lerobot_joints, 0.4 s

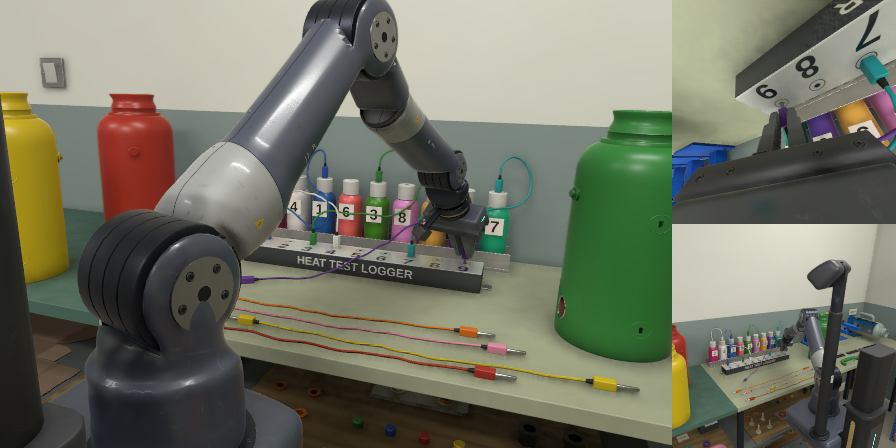R joints 19 55 64 0 24 0, 719 -221 74, 57 -19 -80, 32 95 0, 12. Torso joints 432. Base. Camera -308 -289 375, 92 31 -25, 32 -95 2
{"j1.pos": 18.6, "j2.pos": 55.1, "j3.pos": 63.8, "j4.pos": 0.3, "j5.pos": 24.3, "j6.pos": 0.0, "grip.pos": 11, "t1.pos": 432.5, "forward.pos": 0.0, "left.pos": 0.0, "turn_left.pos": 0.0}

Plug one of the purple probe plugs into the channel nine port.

{"j1.pos": 18.5, "j2.pos": 57.4, "j3.pos": 62.3, "j4.pos": -0.9, "j5.pos": 25.9, "j6.pos": 0.8, "grip.pos": 0, "t1.pos": 431.4, "forward.pos": 0.1, "left.pos": -0.1, "turn_left.pos": 0.0}
